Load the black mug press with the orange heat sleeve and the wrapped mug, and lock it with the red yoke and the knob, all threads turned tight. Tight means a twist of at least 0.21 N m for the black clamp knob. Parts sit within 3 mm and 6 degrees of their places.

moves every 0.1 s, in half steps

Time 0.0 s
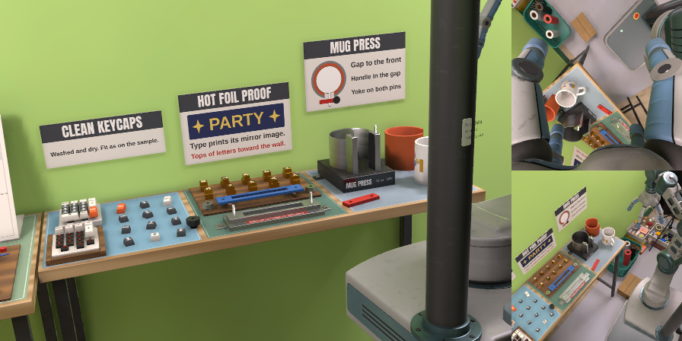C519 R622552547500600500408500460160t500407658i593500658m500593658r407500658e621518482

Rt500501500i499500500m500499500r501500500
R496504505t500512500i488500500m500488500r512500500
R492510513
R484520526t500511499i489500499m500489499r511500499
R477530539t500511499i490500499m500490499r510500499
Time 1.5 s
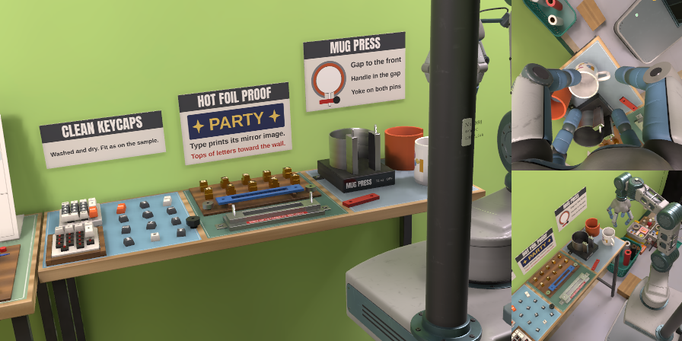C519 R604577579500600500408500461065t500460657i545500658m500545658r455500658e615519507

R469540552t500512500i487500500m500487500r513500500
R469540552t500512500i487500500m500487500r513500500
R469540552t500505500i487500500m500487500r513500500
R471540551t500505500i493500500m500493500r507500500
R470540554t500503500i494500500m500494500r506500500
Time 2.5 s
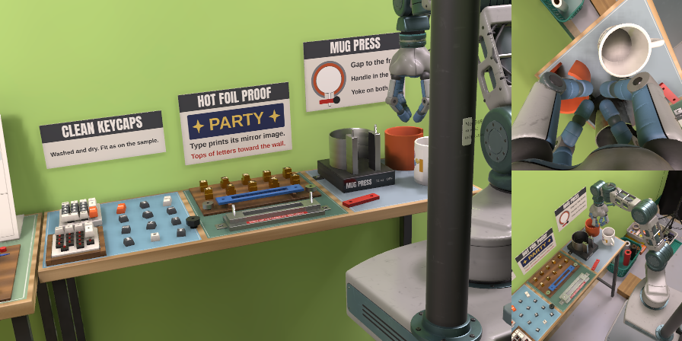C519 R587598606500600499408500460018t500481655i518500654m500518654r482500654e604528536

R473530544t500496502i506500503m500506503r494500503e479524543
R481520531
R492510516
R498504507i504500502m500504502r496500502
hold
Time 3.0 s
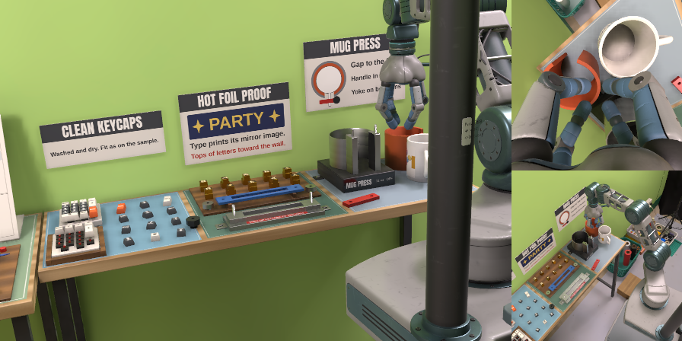C519 R584602612500600499408500460029t500476657i524500657m500524657r476500657e600532543

hold
hold
R498500501500508500500
R494502502500516500500
R491502504500524500500
R489502505500528500500
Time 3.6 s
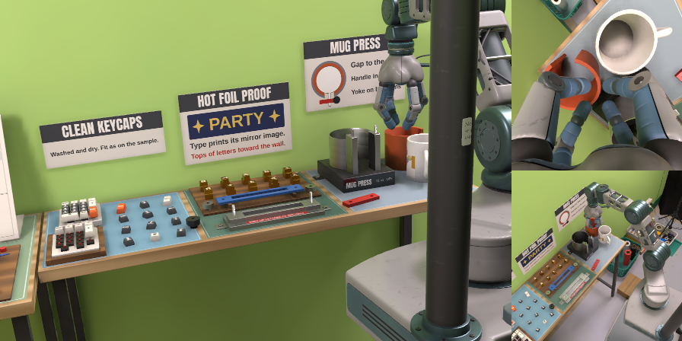C519 R583602613500600500405500470030t500476657i525500658m500525658r475500658e599532543

R489502505500532500500
R489504505500532500500
R491512504500526500500
R494522502500520500500
R497528500500512500500
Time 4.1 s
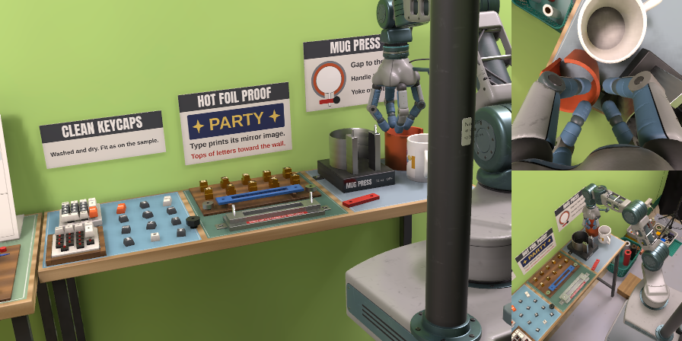C519 R580605614500600500400500494030t500476657i525500658m500525658r475500658e598533545

R497528500
R500524500
R500518500
R500510500
hold
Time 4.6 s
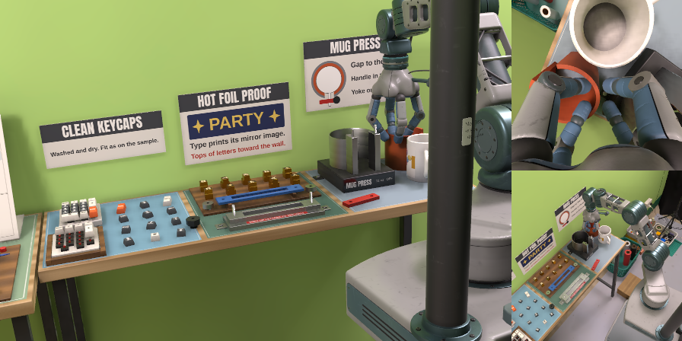C519 R580610614500600500400500496030t500476657i525500658m500525658r475500658e598534545

hold
hold
Rt500505500i495500500m500495500r505500500
hold
Rt500505500i495500500m500495500r505500500
Rt500505500i495500500m500495500r505500500
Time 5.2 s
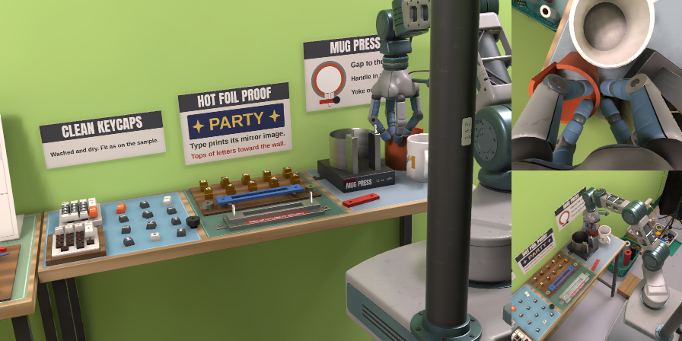C519 R580610614500600500400500496019t500481657i520500658m500520658r480500658e598534545

Rt500505500i495500500m500495500r506500500
Rt500505500i495500500m500495500r506500500
Rt500505500i494500500m500497500r506500500
Rt500506499i500500499m500500499r506500499
R500500500t500507499i500500499r502500499
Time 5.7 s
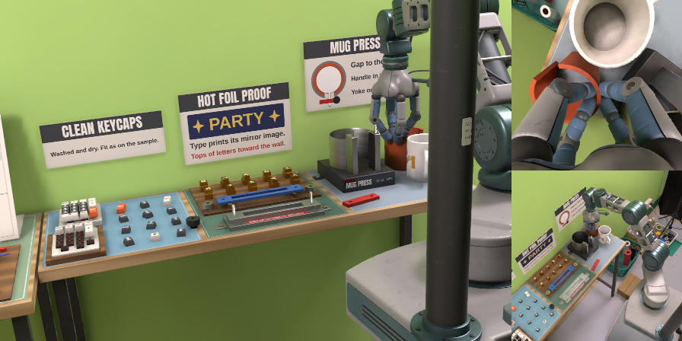C519 R580610614500600500400500496012t500486658i516500659m500517658r486500659e598533545

Rt500507499
Rt500503499i497500499m500498499r502500499
Rt500510493i482500491m500482491r517500491
Rt500520486i468500479m500468480r531500479
Rt500526481i459500469m500460471r538500470
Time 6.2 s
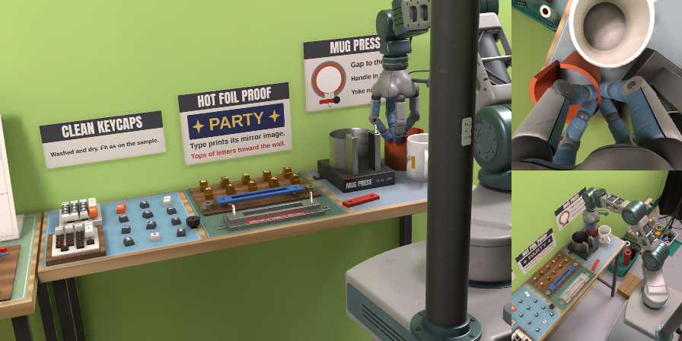C519 R580610614500600500400500496006t500490657i516500657m500515657r489500657e598534545

Rm500462472
Ri461500471m500463472
hold
Rt500524483
hold
R500496500
R500488500
R500474500
R497454500
